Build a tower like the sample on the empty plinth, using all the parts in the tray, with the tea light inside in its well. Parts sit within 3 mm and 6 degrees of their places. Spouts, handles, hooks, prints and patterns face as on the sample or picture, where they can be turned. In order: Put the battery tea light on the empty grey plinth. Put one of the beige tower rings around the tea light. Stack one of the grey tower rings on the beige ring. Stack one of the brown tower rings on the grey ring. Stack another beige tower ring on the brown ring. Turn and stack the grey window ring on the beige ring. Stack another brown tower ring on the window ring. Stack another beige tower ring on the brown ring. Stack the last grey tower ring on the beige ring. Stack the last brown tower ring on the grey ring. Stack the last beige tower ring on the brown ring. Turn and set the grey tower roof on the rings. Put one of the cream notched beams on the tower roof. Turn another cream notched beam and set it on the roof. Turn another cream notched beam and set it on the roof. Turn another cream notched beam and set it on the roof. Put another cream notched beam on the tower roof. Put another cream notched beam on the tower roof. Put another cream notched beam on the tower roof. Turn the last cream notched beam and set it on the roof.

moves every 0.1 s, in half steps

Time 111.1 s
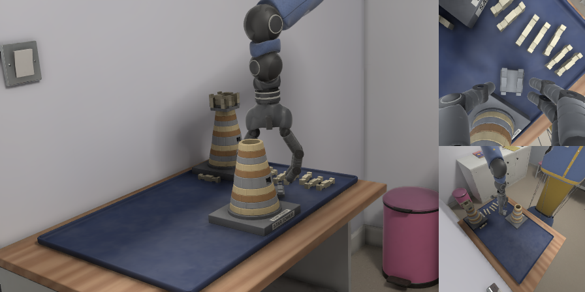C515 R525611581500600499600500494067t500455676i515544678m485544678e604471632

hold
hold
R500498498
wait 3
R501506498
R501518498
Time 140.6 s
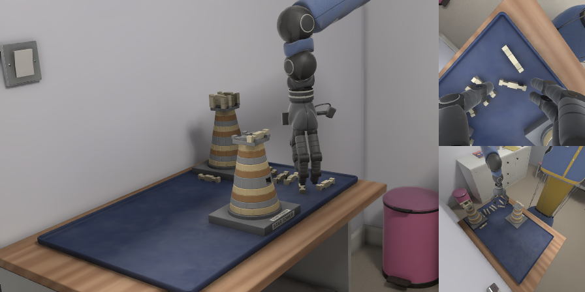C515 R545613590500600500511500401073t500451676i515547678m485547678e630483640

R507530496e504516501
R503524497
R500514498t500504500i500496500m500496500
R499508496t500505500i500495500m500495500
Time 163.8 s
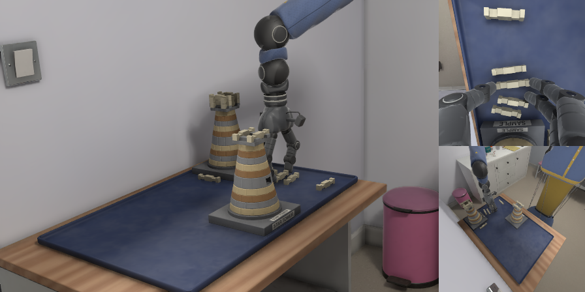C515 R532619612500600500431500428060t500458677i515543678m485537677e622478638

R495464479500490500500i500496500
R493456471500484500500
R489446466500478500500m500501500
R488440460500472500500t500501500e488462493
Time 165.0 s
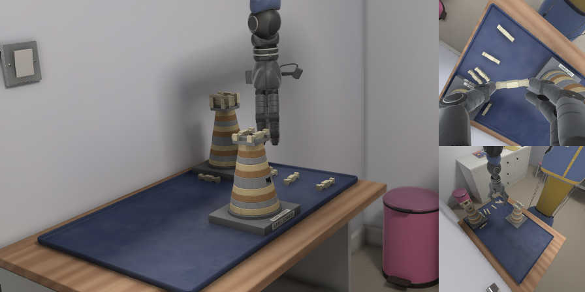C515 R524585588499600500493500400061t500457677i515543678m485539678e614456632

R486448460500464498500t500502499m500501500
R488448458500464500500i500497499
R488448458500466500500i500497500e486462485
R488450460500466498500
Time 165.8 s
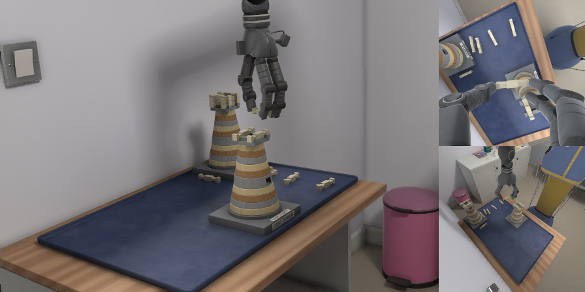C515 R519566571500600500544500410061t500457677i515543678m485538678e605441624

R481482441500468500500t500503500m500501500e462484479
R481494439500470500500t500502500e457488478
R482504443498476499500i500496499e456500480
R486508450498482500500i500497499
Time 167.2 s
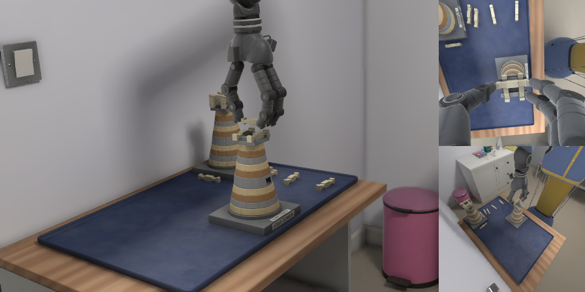C515 R513567552500600500568500426062t500457677i515543678m485540678e590439616

R499506496
R499512494
R499512496
R500510498
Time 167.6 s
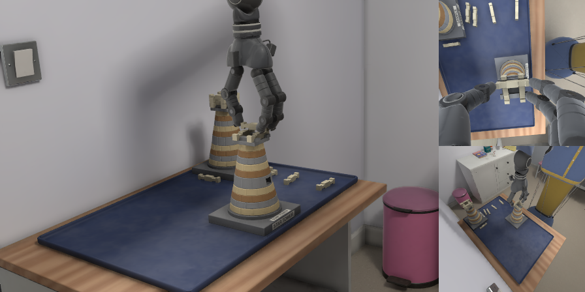C515 R513570552500600500568500426062t500457677i515543678m485540678e589440616

R501508498
R501506496
hold
Rt500502499
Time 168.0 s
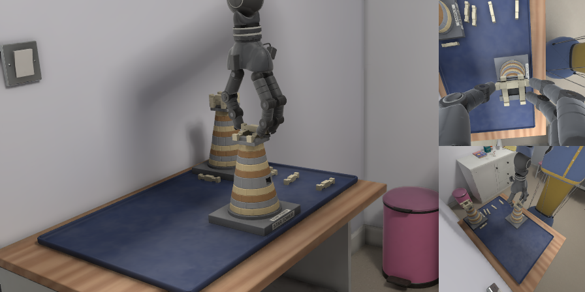C515 R513571552500600500568500426062t500457677i515543678m485540678e588442617

hold
Rt500503499
Rt500504500i500495500m500499500
R501490498t500505500m500498500
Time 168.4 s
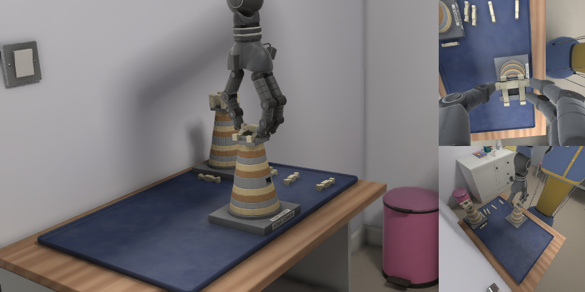C515 R513571552500600500568500426062t500457677i515543678m485539678e588442617

R501482498
R501478496t500503499m500499500
R499480496i500495499e505486497
R500486498t500502499i500496499m500501500e503490497
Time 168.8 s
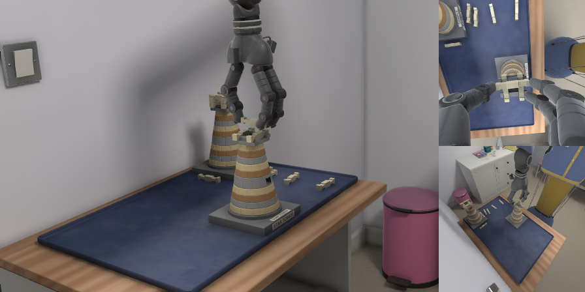C515 R513568552500600500568500426061t500458677i515543678m485538678e589439616

Rt500502500
Rt500502500
Rm500501500
Rt500502500i500497500
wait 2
Rt500503500i500495500
Ri500496500
hold
Rt500502499
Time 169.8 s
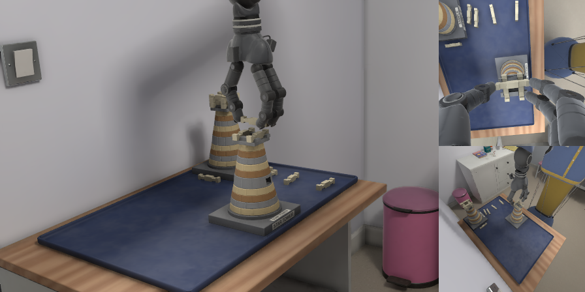C515 R513567552500600500568500426062t500457677i515543679m485539678e590438616

hold
R499506496500500498500i500497499
R499514496499502494500t500502500
R500516498t500503500i500495499
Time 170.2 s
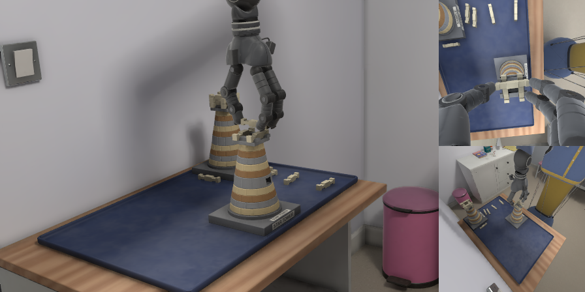C515 R513569552502600499567498426062t500457676i515543678m485539678e588440616

R500512498t500504500m500499500
R501508498
R501506498
Rt500503500i500496500
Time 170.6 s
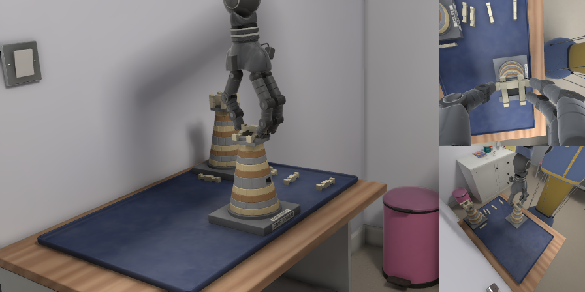C515 R513571552503600499567497426061t500458677i515543678m485539678e587442616

Rt500502500
Rm500501500
Ri500496500
hold
Rt500501500i500498500
Ri500499500
Rt500499500i500501500
Rt500498500i500502500m500502500
Rt500496500i500503500m500504500
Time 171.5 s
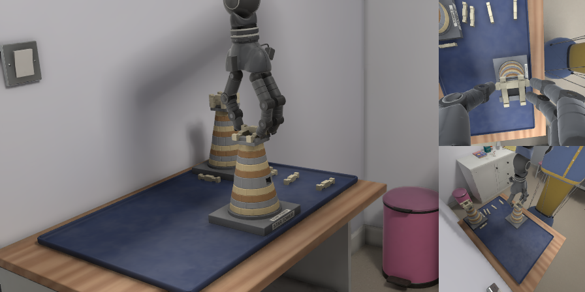C515 R513572552503600499567497426065t500456677i515545678m485540678e587442616

Rt500495500i500505500m500505500
Ri500503500m500506500
Ri500501500
R501494498
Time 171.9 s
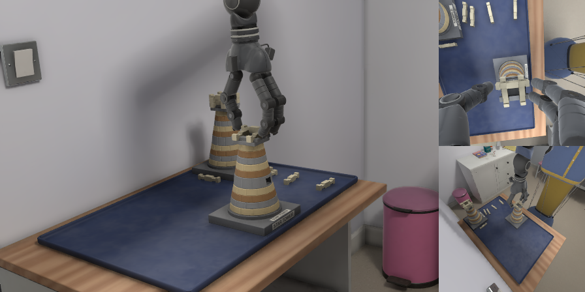C515 R513572552503600499567498426073t500451677i515548678m485546678e587442616

R502486501
R502480508500498500500
R505476519500494500500
R508474531500490500500m500501500
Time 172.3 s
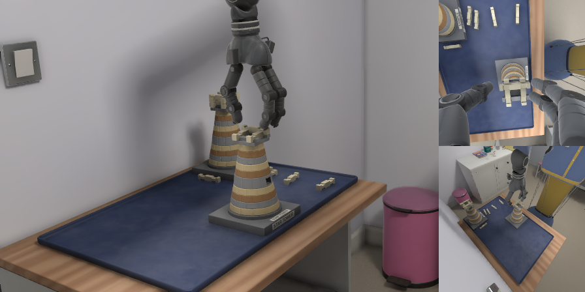C515 R514568555503600499569497427074t500451677i515548678m485547678e590440617

R510480541500484500500
R510490549500476500500e534490512
R511506553502470500500
R511518555502466500500
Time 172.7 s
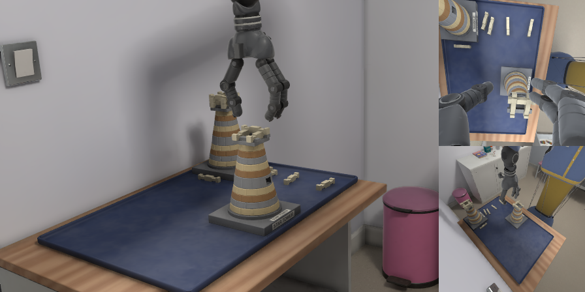C515 R516567566503600500580498440074t500451677i515548678m485547678e597438620

R513530552500464500500
R512538549500464502500
R512542549500464502500
R511540545500464502500e518520514
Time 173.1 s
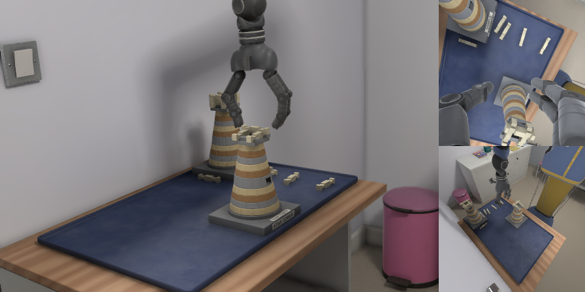C515 R518575578502600500594498465074t500451677i515548678m485547678e603442624

R511540545500464502500e517518512
R510538547500462502500
R511540547500462502500e519534518
R511540547500464502500e525556527
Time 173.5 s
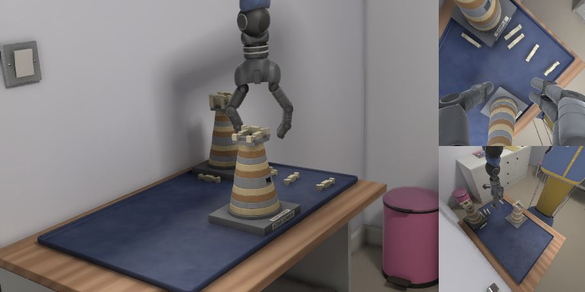C515 R520586590501600500600499497074t500451677i515548678m485547678e607447627

R511540547500464502500e525556525
R511542547500464502500e521540518
R511540547500464502500e526550520
R511540547500462502500e526554520
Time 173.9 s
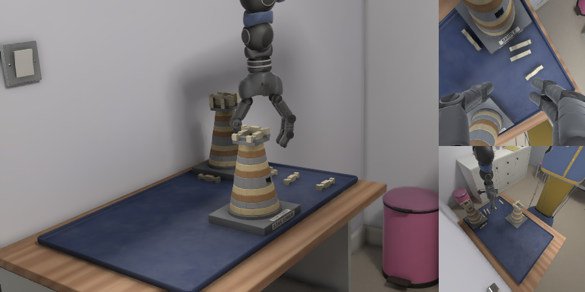C515 R522596601500600500597500525074t500451677i515548678m485547678e612457632

R512546550500466500500e518542514
R510548549500470500500e518548514
R510544541500474502500e520560516
R511538534500480502500
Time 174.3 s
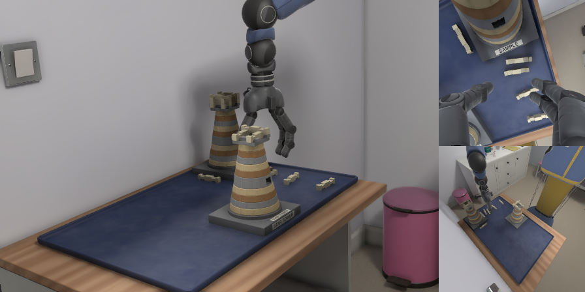C515 R524606611500600499590500544074t500451677i515548678m485547678e617468635

R506530525502488501500
R504522516502494501500
R501510506
hold
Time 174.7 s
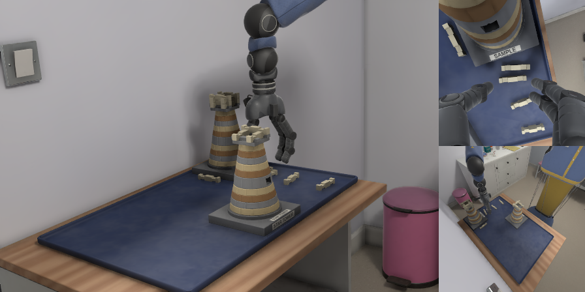C515 R525611616500600500587500550074t500451677i515548678m485547678e617471636

R501496498500500500500
hold
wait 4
R499506496
R499518496
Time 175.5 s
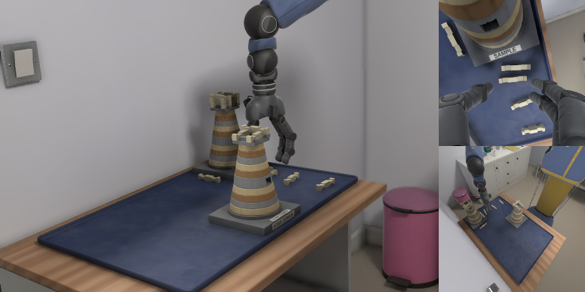C515 R525612616500600500586500550074t500451677i515548678m485547678e617471636

R500526498
R500528498
R499524496
R501516496t500504499i500496499m500496500
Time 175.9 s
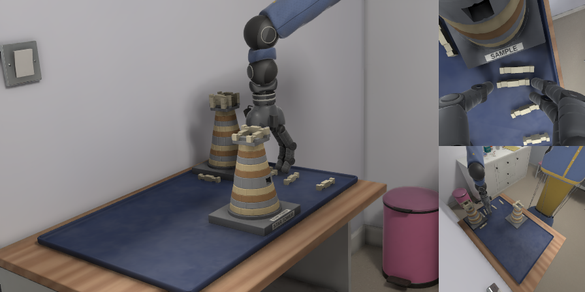C515 R525618615500600499587500550074t500451677i515548678m485547678e616475636

R500506498t500505499i500495499m500495500
R500500498t500505500i500495500m500495500
Rt500501500i500499500m500499500
R501498498t500504500i500497500m500497500
Rt500508499i500494500m500495500
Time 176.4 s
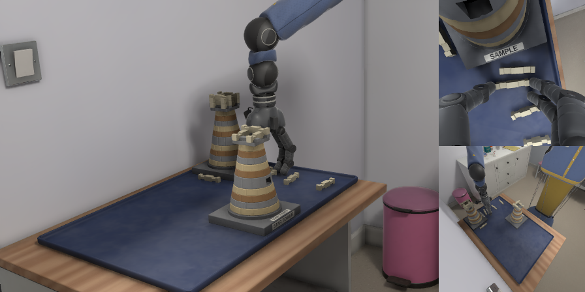C515 R525620615500600500587500550064t500456677i515543678m485542678e615476636

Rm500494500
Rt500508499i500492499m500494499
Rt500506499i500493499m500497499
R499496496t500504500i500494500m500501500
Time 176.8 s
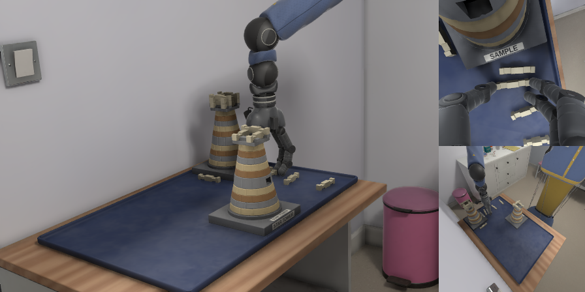C515 R525620615500600500587500550059t500459676i515543678m485536677e615476636

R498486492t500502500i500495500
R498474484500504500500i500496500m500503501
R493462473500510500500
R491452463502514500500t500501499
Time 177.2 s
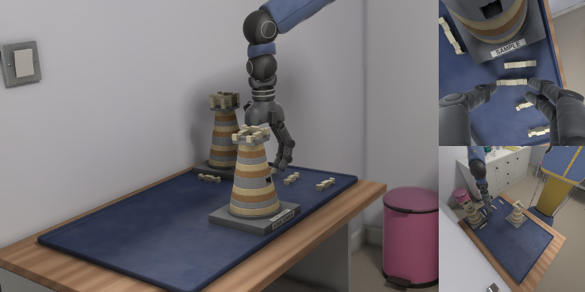C515 R524615612500600500588501547059t500459677i515542678m485538678e615474636

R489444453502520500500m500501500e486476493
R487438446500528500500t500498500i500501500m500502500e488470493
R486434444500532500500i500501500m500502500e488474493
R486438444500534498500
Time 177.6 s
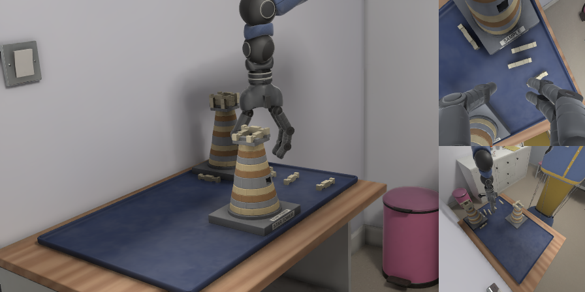C515 R521601600499600501597501525060t500458676i515541678m485540678e613468634

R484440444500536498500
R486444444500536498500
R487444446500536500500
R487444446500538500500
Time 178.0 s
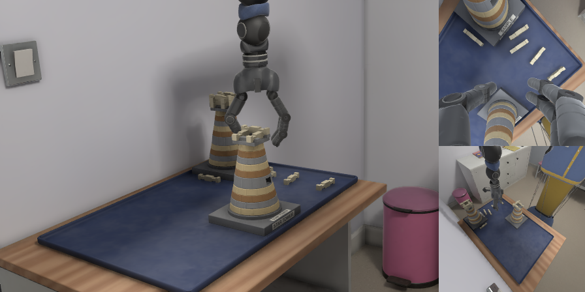C515 R518588588500600501600500497060t500458676i515541678m485540678e609463632

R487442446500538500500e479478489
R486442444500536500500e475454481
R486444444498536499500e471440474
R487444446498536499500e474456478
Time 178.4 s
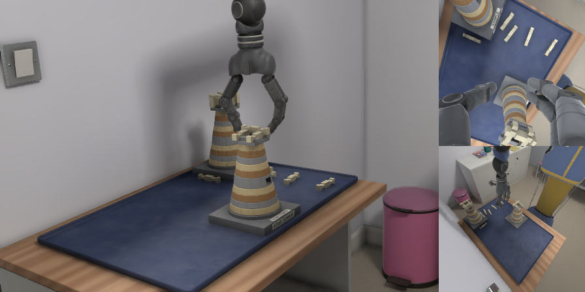C515 R515576576500600500595500469060t500458676i515541678m485540678e603453628

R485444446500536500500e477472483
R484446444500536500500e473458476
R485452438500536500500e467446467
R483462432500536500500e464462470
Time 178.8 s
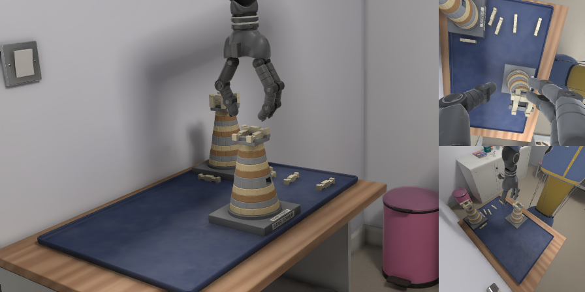C515 R512566565500600500584501447060t500458676i515541678m485540678e597442621

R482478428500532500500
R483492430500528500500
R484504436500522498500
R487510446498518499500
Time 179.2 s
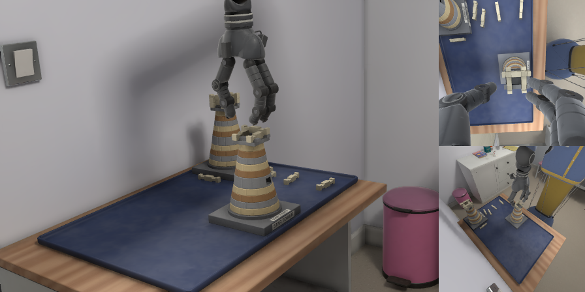C515 R509565549500600500570500428060t500458676i515541678m485540678e587441615

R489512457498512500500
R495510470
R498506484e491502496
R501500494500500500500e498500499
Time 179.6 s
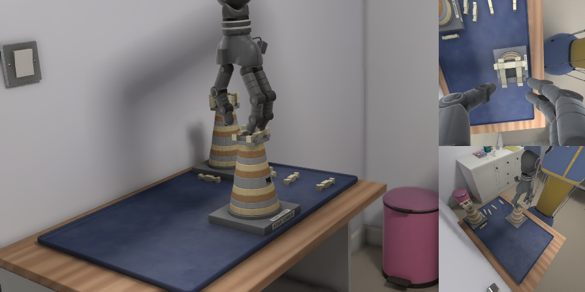C515 R507567544500600500567500425060t500458676i515541678m485540678e582443613

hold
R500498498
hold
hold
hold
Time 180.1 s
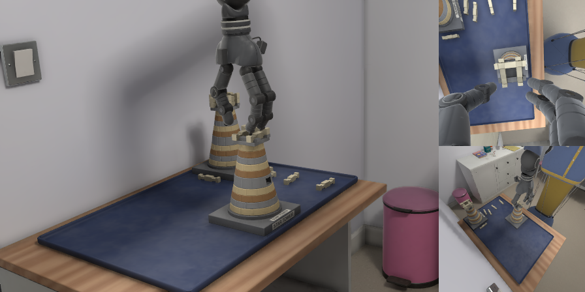C515 R507567544500600500567500425060t500458676i515541678m485540678e581443613

hold
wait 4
R503492505t500493500i500507500m500507500
R506486515500496500500
R509482529500490500500
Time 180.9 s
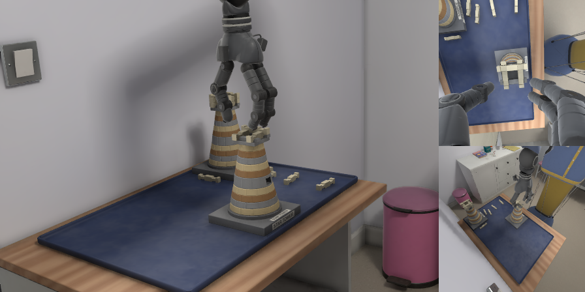C515 R508565547500600500568500427071t500452676i515546678m485546678e583442614

R510482541500486500500
R513486552500480500500
R515494560500474500500e546494522
R515506562500468500500
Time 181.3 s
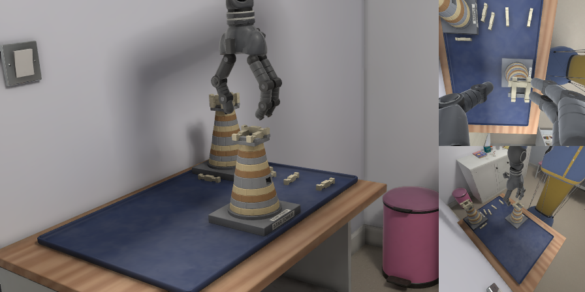C515 R511564560500600499580499440073t500451676i515547678m485547678e593440618

R515518560502466500500
R514528556502466501500
R513536552500464502500
R512542549500464500500
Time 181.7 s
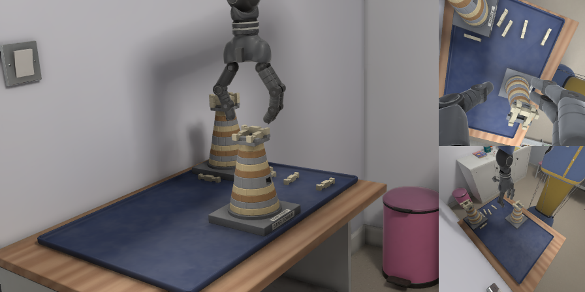C515 R513570571500600499592500461074t500451676i515547678m485547678e600444623

R511544547502466500500e514524513
R511544547502466500500e515520513
R513544546500464500500e518522514
R513544546500464502500
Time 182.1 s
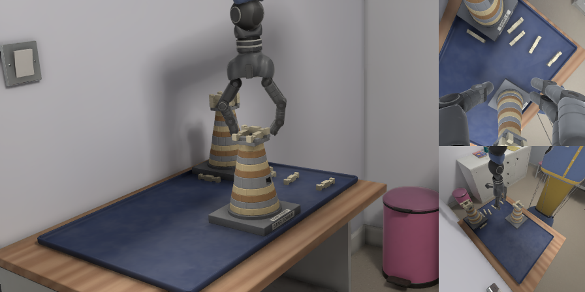C515 R516582584500600499600500491074t500451676i515547678m485547678e603448626

R511542547500466502500
R511544547500466500500
R511546547502464500500
R512546549502464501500
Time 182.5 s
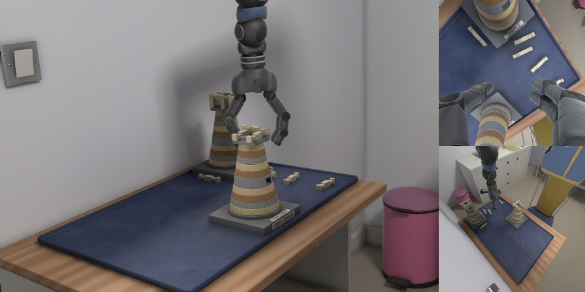C515 R518591594501600500599499515074t500451676i515547678m485547678e607453629

R512546549500466502500e528550522
R514550550500470500500e526558522
R514552550500472500500e516546515
R510546541500476502500e514548513
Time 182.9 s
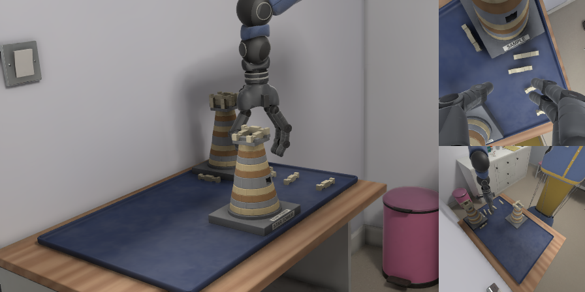C515 R520604607500600499591500541074t500451676i515547678m485547678e611463633

R510540531502484501500e520554516
R508530523502490501500e511542510
R503522514500494500500
R501510506
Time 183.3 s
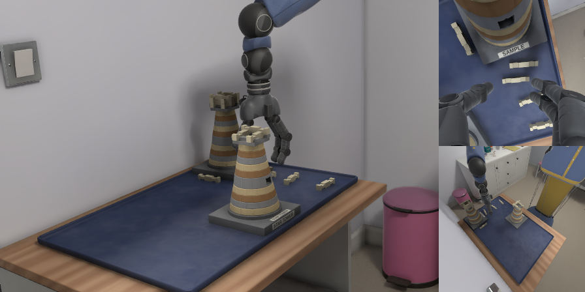C515 R521611612500600499588500548074t500451676i515547678m485547678e613470635

hold
R500494498502500501500
hold
R501496498
